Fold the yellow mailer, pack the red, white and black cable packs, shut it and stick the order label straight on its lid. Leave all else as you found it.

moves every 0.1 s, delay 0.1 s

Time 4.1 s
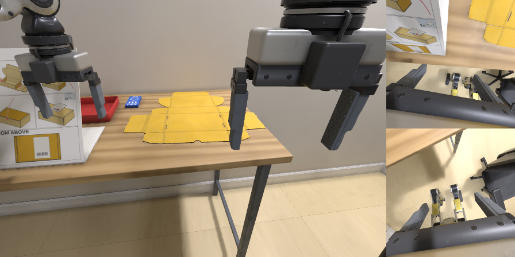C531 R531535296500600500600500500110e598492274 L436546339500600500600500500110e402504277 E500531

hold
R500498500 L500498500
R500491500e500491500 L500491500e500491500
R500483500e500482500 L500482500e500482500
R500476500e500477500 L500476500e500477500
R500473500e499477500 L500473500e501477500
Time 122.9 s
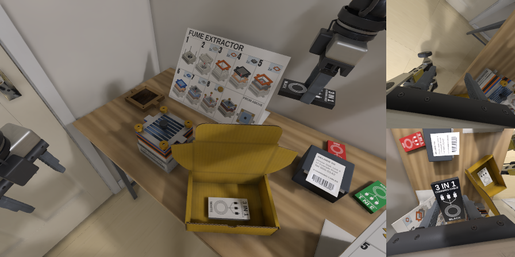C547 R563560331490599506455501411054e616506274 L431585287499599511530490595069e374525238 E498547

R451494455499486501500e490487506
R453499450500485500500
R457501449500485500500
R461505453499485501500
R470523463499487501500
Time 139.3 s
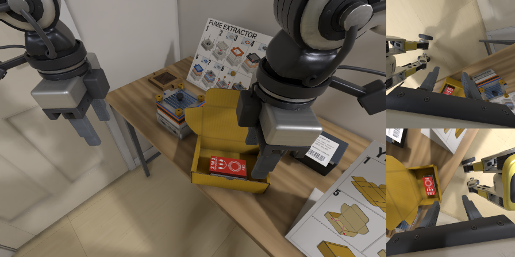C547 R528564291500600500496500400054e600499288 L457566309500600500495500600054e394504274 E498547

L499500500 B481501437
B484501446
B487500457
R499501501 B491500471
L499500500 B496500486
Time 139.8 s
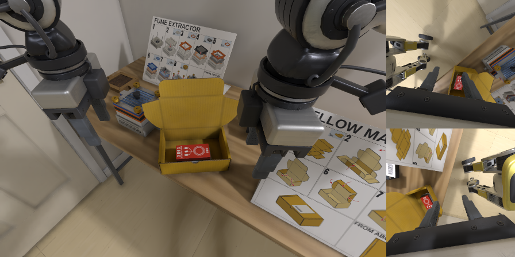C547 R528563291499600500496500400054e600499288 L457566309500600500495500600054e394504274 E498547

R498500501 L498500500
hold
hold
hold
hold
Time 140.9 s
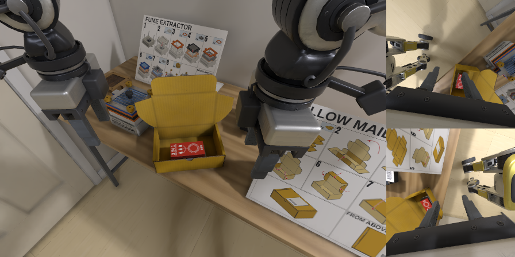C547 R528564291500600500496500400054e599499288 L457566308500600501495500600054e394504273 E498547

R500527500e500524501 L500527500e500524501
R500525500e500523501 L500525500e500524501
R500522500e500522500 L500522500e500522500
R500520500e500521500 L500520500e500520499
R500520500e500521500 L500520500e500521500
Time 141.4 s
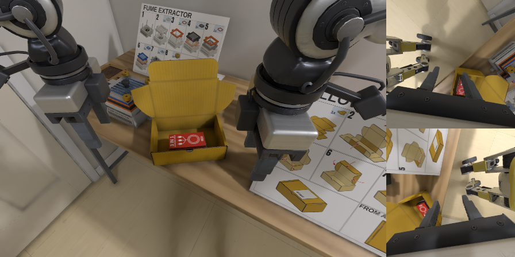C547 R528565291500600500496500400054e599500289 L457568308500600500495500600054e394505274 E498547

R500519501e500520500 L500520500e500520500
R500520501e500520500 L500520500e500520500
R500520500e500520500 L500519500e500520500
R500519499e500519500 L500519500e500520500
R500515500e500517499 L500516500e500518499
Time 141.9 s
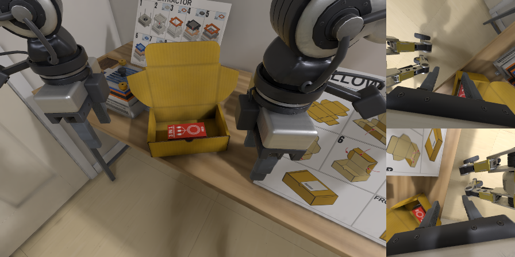C547 R528565291500600500496500400054e599500289 L457568308500600500495500600054e394505274 E498547

R500509500e500513498 L500510500e500513498
hold
L500500500
R500501500
hold
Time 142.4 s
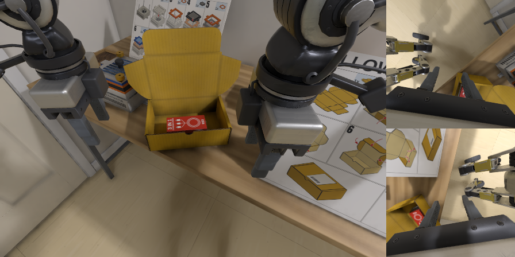C547 R528563291500600500496500400054e600499288 L457566308500600501495499600054e394504273 E498547

hold
R499495524500497500500 L515504527501499490479
R499490548500494500500 L530508553501497480460
R501489559500493500500 L533515556501497476471
R503489557500493500500e490503508 L529520543502497476487
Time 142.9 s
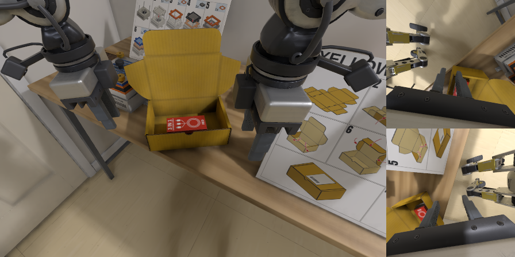C547 R527561301500600500500500400054e599501290 L463568319514599501493500600013e396508278 E498547

R504487556500494499500e488500508 L523528527502497480500
R506487557501494499500e485501510 L518534516502498485500
R511488557501496500500e485503510 L511530508501499492500
R514487557501498500500e484503510 L503521503
R513487556e478502512 L500511500
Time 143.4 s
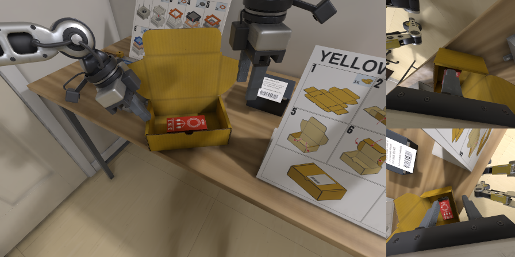C547 R530555332500600499511499401054e592502294 L474582333543590504489500599000e397521282 E498547

R508486554502500498500
R498485554506500492500
R486484552509501486500
R468493534508501488500
R455505514505500493496
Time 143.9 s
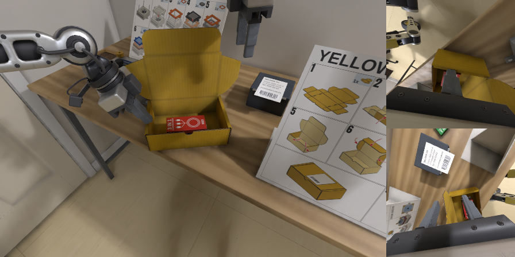C547 R531547360510599506511505401054e571502302 L474583333544590505489500599000e397522283 E498547

R457509503
R466506499
R481503499501500500500
R492501500501500500460
R499500501501500500460
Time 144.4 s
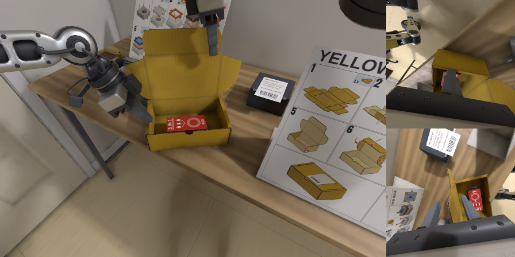C547 R513549363516598510511508401050e551504304 L474583333544590505489500599000e397522283 E498547

R500500501500500500479
hold
hold
hold
hold
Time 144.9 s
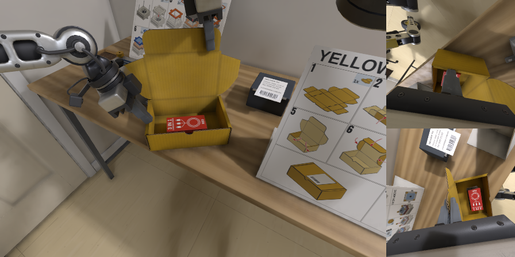C547 R513549363517598510511508401002e550504303 L474583333544590505489500599000e397522283 E498547

hold
hold
hold
R499501502
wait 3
R499502504511500501500
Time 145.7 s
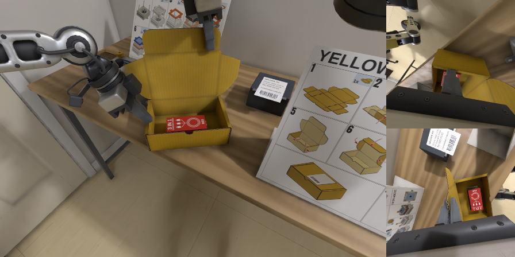C547 R513549363517598510511508401002e550504304 L474583333544590505489500599000e397522283 E498547

R499504506521500502500
R500505507528500503500
R500505510532501503500
R500507513534501503500
R500508515534501503500e515491494
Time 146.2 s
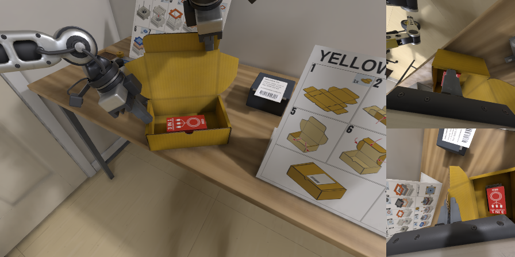C547 R512550367512585551510550414003e566499301 L474583333544590505489499599000e397522283 E498547

R500510515534501503500e506496497
R500511515534501503500e499506503
R500512514533501503500
R500512512531501503500
R500510507526501502500
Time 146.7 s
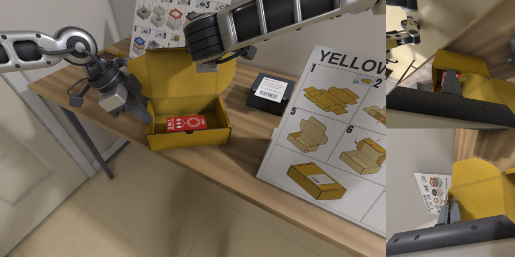C547 R511553374507538592504592462002e569499301 L474584333544590505489499599000e397522283 E498547

R501506500518501501500
R503498478505501500500
R506491457493501499500
R505493461485501498500
R503499480483501498538e510482490
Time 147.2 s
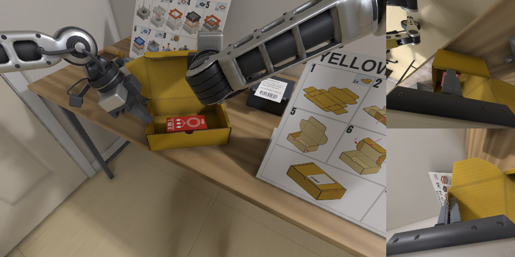C547 R513551363506524597503597476002e569501302 L474584334544590505489499599000e397522283 E498547

R501500494487501499500
R500498498491500499526
R499492491488500498500
R500484481481501498500 L499502499499500500510
R513476477475500499500 L496485498498498500509
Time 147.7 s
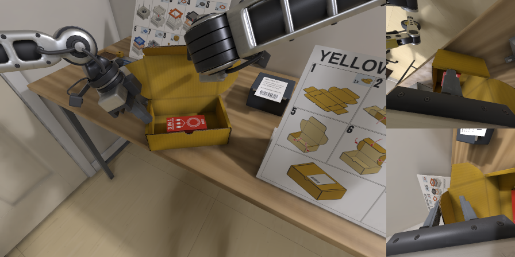C547 R513548357508548588506587452043e573494298 L474583333544590505489500599000e397522283 E498547

R528473479472499501500 L492464498497495500512e495482492
R538482489470497507500 L484451500497492500500
R540496499468496513497 L475452502496491501520
R541504510467495516500 L471451510498496504500
R540504515468495516500 L473449518501503507508
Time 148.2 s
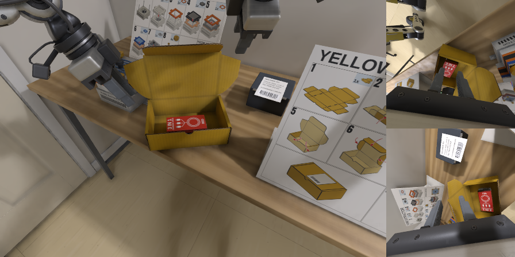C547 R529540351496586550501550414040e592492289 L465563334542590505478505597029e394515278 E498547

R534503514469495516500 L476455523503506509500
R524502510470495516500 L479465525504507509500
R504509513479496512500 L489482531503505506500e522487515
R486519518490498506500 L501499536501502503500
R482520516 L506507530
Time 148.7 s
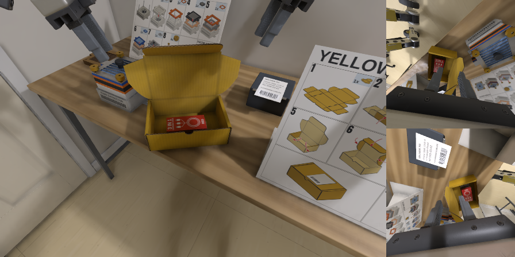C547 R540543359469595503502504400040e594504294 L455545347531595506487498599037e401506281 E498547

R488512510499500500500 L504506518
R495503504 L502501507
hold
hold
hold
hold
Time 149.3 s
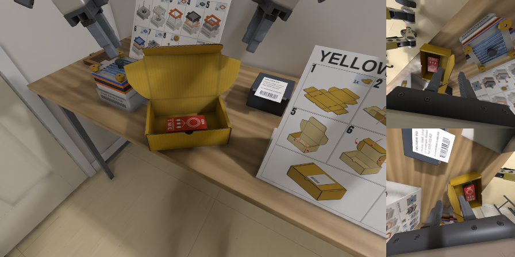C547 R535548362469595501502502400040e586507299 L457547354530595506487498599037e408506287 E498547

hold
hold
R501500499
hold
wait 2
R494507506496498500500 L502508507496503500500
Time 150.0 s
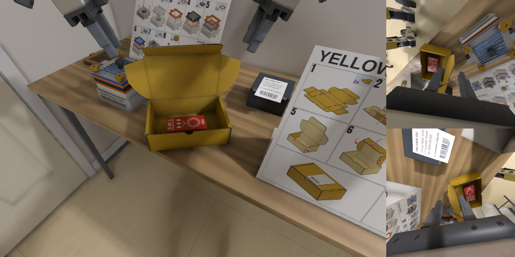C547 R536548362469595502502502400040e587507299 L457547354530595506487498599037e408506287 E498547

R488515510493497499500 L505516512493505500500
R487523508494497499500 L508524510
R490525502498499500495 L509525503498501499497
R493522498 L508521499
R495518499 L506518499
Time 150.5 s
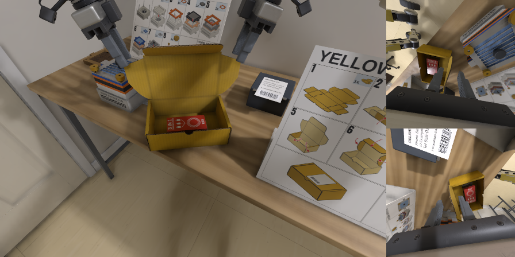C547 R531557365470595494506495400035e578512303 L460557357532595498491505600034e414511293 E498547

R497511500 L503511500
hold
hold
R500500500500500500466 L500500500500500500466
L500500500
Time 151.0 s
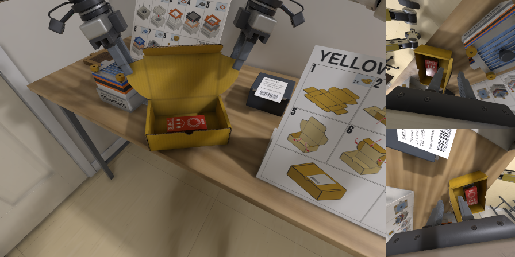C547 R530561364470595494506495400035e579514304 L462561357532595498491505600030e414513293 E498547

hold
hold
hold
hold
R500500497500509500500 L501499497500491501500
R500499494500518499500 L501499493500481501500
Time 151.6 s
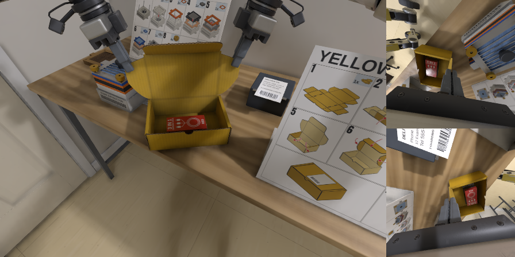C547 R530561364470595494504495400002e579514304 L462561357531595499490505599002e414513293 E498547

R499499490501526499500e523487488 L503499490501473501500
R497500489502530499500 L504500489501469502500
R496500487502533499500 L506499487501466501500e488482486
R495500487501534499500 L507500487501465501500e493481488
R493500488502534500500 L509500488502464501500
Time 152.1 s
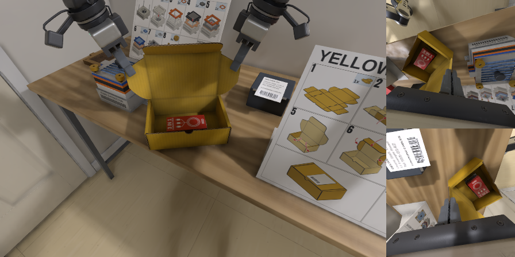C547 R529561359473595512454498411002e590508298 L464561352525595517440502580002e406508286 E498547

R492501488503534500500 L510500489503464501500
R491501488504534501500 L512501490504464500500
R491502489505534502500 L512502491505464499500
R490503490506532503500 L512502491506466499500
R490503490507530503500e486480497 L512503492507469498500
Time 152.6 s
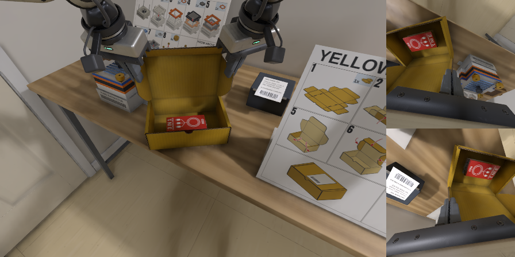C547 R524561353485593533411502455002e591498293 L469561346507593536403498525002e408498283 E498547

R492504490508526504500e486482497 L511504492508473497500
R493505491509521504500e489486497 L509505492510478498500
R495506491511515504500e492490497 L507506492511484499500
R497507491512510504500 L505507492512490499500
R499508490513505503500 L503508491514495500500
